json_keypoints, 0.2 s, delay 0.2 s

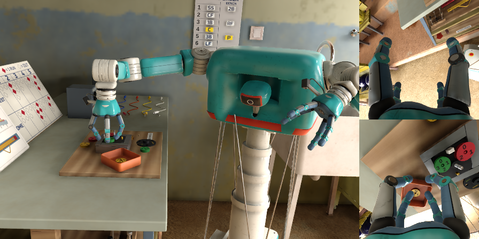R 553 -349 90, -1 0 -100, -70 71 1, 39, tips 0 -26 123, 26 0 123, 0 26 124, -26 0 123. L 391 213 184, 53 -50 -68, -62 -78 9, 126, tips 0 73 123, 73 0 123, 0 -73 123, -73 0 123. Base. Camera 1251 311 431, -84 -47 -28, -50 86 5
{"right": {"points": [553.4, -349.8, 210.4, 573.5, -370.4, 90.2, 531.8, -328.4, 90.6], "thumb": [0.0, -26.4, 123.4], "index": [25.8, 0.0, 123.5], "middle": [0.0, 26.2, 123.6], "ring": [-25.9, 0.0, 123.5]}, "left": {"points": [327.9, 273.6, 265.6, 346.1, 156.4, 190.4, 436.8, 270.1, 176.9], "thumb": [0.0, 72.7, 123.1], "index": [72.8, 0.0, 123.1], "middle": [0.0, -72.8, 123.1], "ring": [-72.8, 0.0, 123.1]}, "base": [0.0, 0.0, 0.000]}

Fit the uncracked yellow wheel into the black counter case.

{"right": {"points": [534.8, -444.4, 206.5, 561.4, -457.9, 86.6, 508.5, -430.8, 86.5], "thumb": [0.0, -25.9, 123.5], "index": [25.1, 0.0, 123.5], "middle": [0.0, 26.7, 123.5], "ring": [-26.0, 0.0, 123.4]}, "left": {"points": [327.8, 273.4, 265.5, 346.1, 156.2, 190.3, 436.8, 270.0, 176.9]}}
